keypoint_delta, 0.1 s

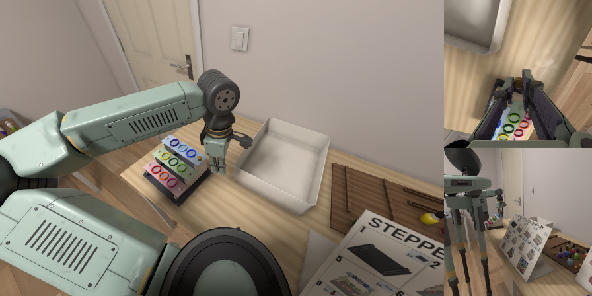R -7 383 280, 1 100 0, -25 0 -97, 14. Base. Camera 1348, 0 73 69, 100 0 0

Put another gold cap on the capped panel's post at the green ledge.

R461500508491501488504501513 B500500500
